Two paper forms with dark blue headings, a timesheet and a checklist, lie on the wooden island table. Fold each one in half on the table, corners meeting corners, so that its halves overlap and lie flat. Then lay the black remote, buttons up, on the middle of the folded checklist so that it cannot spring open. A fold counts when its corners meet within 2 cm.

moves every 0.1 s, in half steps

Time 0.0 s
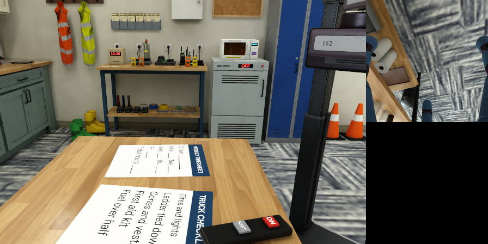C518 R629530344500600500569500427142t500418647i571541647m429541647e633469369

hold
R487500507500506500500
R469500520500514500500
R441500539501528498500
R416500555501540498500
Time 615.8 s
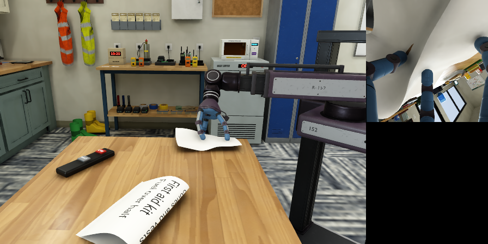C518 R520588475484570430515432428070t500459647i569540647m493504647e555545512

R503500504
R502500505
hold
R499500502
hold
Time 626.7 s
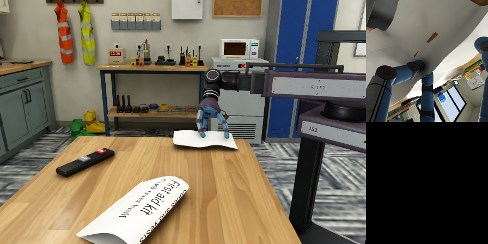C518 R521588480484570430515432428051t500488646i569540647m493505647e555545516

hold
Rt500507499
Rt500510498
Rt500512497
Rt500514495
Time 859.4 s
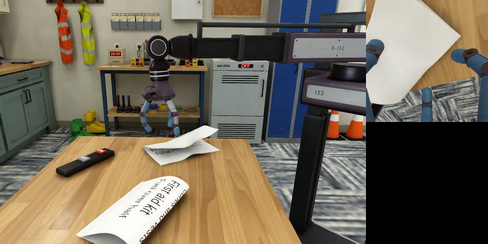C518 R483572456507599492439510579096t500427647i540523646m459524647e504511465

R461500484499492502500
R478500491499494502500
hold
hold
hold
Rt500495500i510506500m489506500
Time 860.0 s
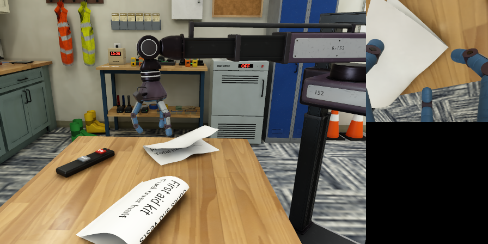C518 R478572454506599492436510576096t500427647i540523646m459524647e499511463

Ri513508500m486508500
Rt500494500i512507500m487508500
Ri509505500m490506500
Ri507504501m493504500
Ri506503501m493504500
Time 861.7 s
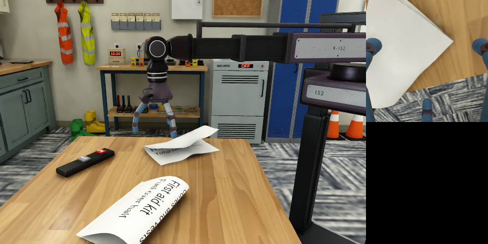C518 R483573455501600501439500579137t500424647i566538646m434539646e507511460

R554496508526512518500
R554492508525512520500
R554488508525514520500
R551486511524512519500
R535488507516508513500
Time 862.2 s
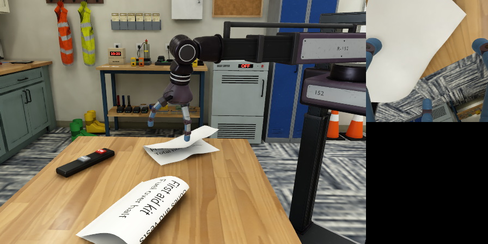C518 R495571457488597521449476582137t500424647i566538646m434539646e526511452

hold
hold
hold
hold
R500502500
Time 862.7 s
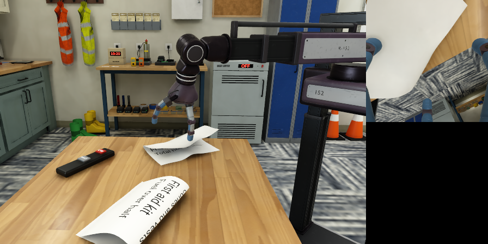C518 R497570458485596524451471582137t500424647i566538646m434539646e529511451

R500512500e501512498
R500528500e501528498
R500544500e500542500
R500554500e500552500
R500550500e501552498
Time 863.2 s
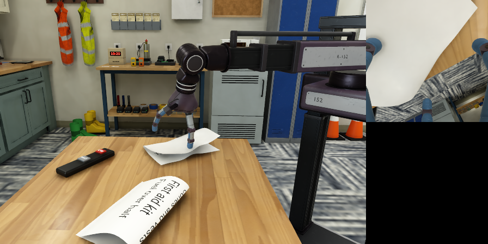C518 R496578458485596524451472582137t500424647i566538646m434539646e529517451

R500538500e501538498
hold
hold
hold
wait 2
R500492500e501492498
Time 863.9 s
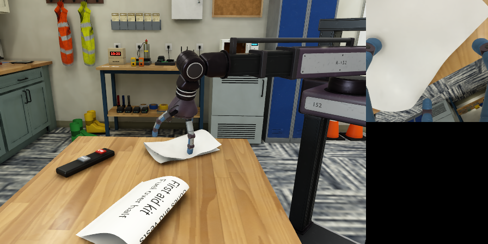C518 R497581458485596524451471582137t500424647i566538646m434539646e529522451

R500476500e501478498
R500460500e501460498
R500450500e501452498
R500456500e501456498
R500470500e501470498
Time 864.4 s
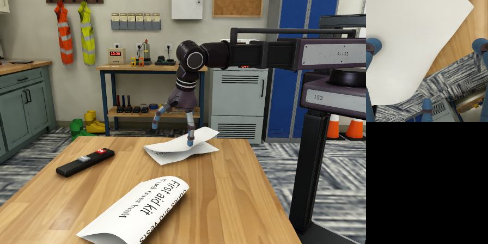C518 R497573458485596524451471582137t500424647i566538646m434539646e529514451

hold
hold
hold
R496504503495500497500
R494508506489500492500
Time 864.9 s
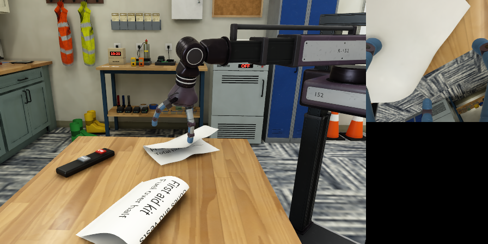C518 R496572458486596523450473583137t500424647i566538646m434539646e529513451

R492512511480500487500
R490512515473500483500
R488510519467500480500
R486508518466500480500
R486502518466500478500
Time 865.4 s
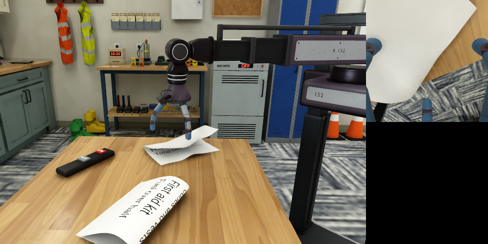C518 R494574461499600501448499586137t500424647i566538646m434539646e521513463

R486498518468500479500
R486492518468500479500
R488488519467500480500
R490486515473500483500
R492486511478500486500
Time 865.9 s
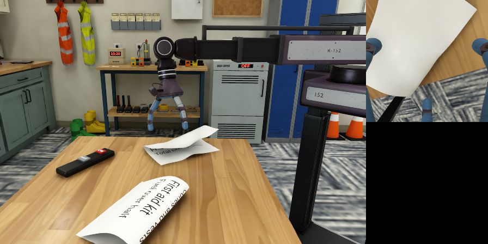C518 R492572464514596477450526583137t500424647i566538646m434539646e510513479

hold
R498496504
hold
hold
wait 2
R500510500e500510500
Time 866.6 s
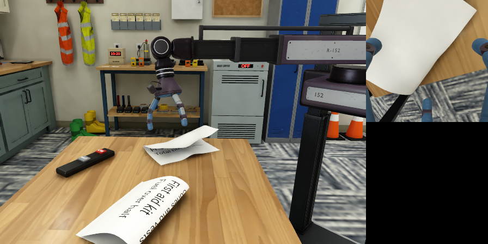C518 R492572464516595474451531582137t500424647i566538646m434539646e507513482

R500526500e500526500
R500546500e501542498
R500556500e501552498
R500558500e500554500
R500548500e499548502
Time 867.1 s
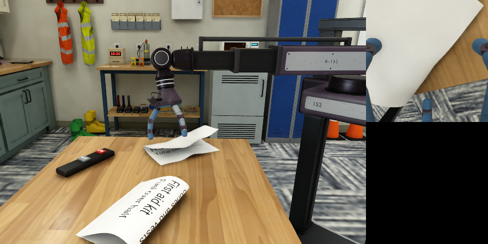C518 R492582464516595474451530582137t500424647i566538646m434539646e507522482

R500530500e499530502
hold
hold
hold
R503498495
R506500489
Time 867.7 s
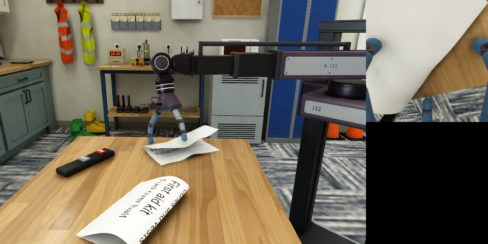C518 R492584464516595474451530582137t500424647i566538646m434539646e507526482

R509500482498500499500
R512500477
R511500474
R510500472
R507500470
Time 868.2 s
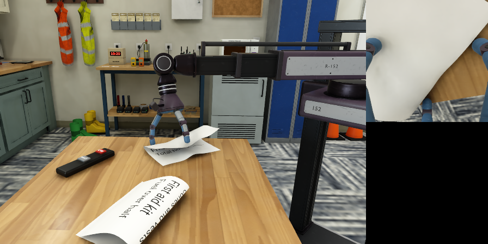C518 R494584459516595473451531581137t500424647i566538646m434539646e509526478

R507500470
R504500471
R506500472
R504500475
R504500480
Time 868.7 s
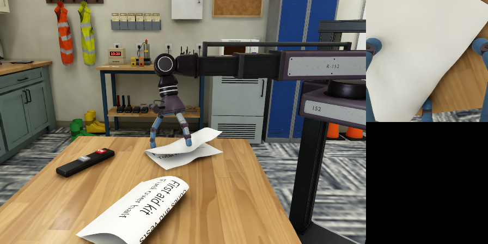C518 R495584453516595473451531581137t500424647i566538646m434539646e510526472

hold
hold
hold
hold
R492494516493500496500
R482490529488500493500
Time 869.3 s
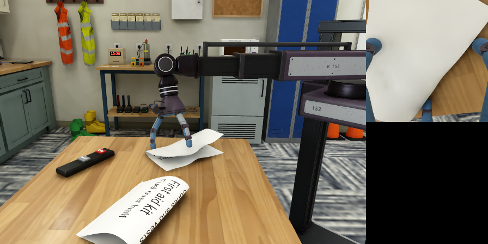C518 R495584452517595472451532581137t500424647i566538646m434539646e510526472

R482490529
R490494515495500497500
R499498502
hold
hold
hold
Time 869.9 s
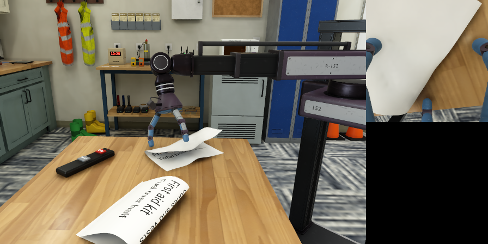C518 R493583455519593468452537580137t500424647i566538646m434539646e507525477

R500496500
R500482500e499482502
R500464500e499466502
R500444500e498452504
R500434500e494446506
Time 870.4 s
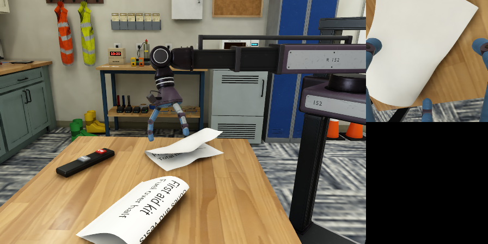C518 R493576455519593467452538579137t500424647i566538646m434539646e507520477

R500432500e494446506
R500434500e498446504
R500440500e500446500
R500454500e503452495
hold
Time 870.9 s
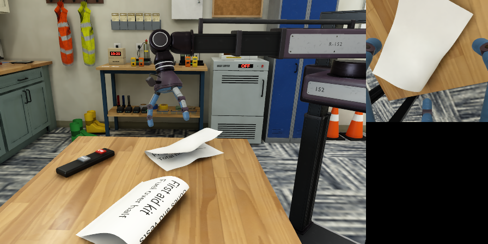C518 R493564455519593468452538579137t500424647i566538646m434539646e506508478

hold
hold
R493502487499484506500t500501500i499499500m501499500
R487504473497466514500t500507500i494496500m506496500
R478506452494440524500t500512500i489494500m511494500
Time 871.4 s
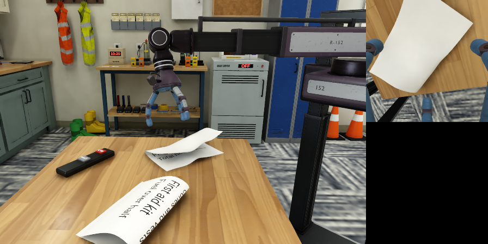C518 R492564452518593469441535572128t500428647i562536647m437536647e506507475

R473508440493422530500i490494500m510494500
R468508431493410535500t500507500i495498500m504497500
R467508430495406536500t500500501i498499500m501499500
R468508429496404534500t500501501i489494501m511494501
R468508429498404533500t500496499i499499500m502499500
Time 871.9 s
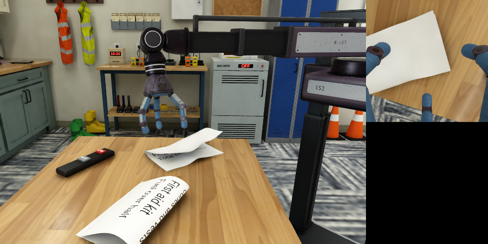C518 R485566438512596477402516514106t500435648i551529647m449530647e502507459

R468508429499404531500t500503499
R468506429500404530500
R467506430502402526500i502501500
R467504430503402524500
R468504429503402524500
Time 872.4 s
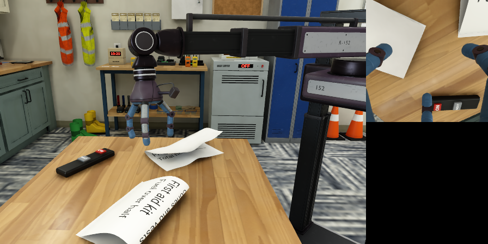C518 R477567423506599485418497443108t500438647i554531647m446531647e497507441

R468504429506402523500
R468504429507402522500
R468504429508400520500
R468502429509400516500
R468500429511400517500
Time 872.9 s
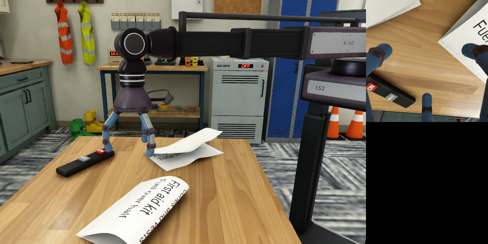C518 R469568407499600493481493402108t500438647i554531647m446531647e493507423

R468500429512400515500
R467500430513400514500
R468500429515400510500
R467500430518402509500
R468498429518402509500
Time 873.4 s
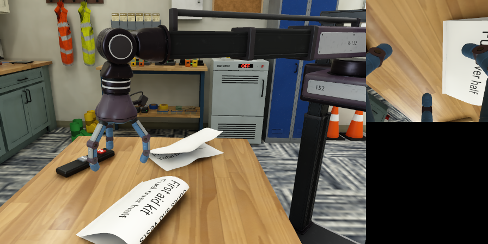C518 R461568392492600501554505416108t500438647i554531647m446531647e488507404

R468498431519404508500
R474498441516418504500
R480498456514436503500
R489500474508462502500
hold
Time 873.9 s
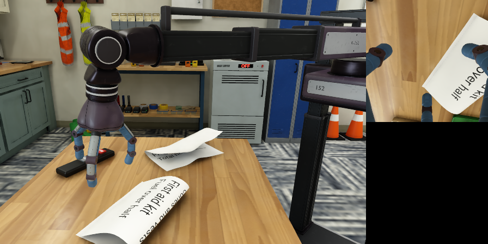C518 R456568381487599507588514455108t500438647i554531647m446531647e485507390

hold
hold
hold
R500510500e499510502
R500526500e499526502
R500544500e499542502
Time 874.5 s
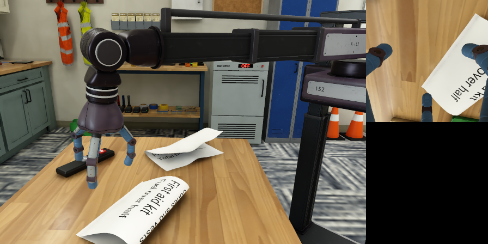C518 R456569381487599507588514455108t500438647i554531647m446531647e485508390

R500554500e499552502
R500554500e500554500
R500542500e500542500
hold
hold
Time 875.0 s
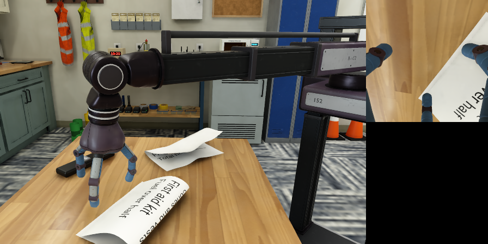C518 R456579381487599507588514455108t500438647i554531647m446531647e485518390

hold
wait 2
R502500501
R504500500
hold
hold
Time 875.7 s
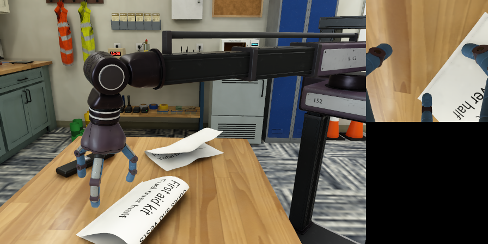C518 R457579381487599507588514455108t500438647i554531647m446531647e486518390

hold
R500502500
R500510500e497510501
R500526500e497526501
R500538500e497538501
R500540500e497540501
